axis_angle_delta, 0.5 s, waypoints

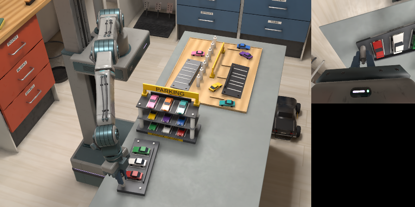R 365 -662 886, 17 -3 -99, 16 99 0, 17. Base. Camera 801 -1412 2041, -26 69 -67, 95 32 -4

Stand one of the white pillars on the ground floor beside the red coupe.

position: 0.0 0.0 -0.6; rotation: 0.81 -0.58 -0.02 0.5; gripper: 0.0
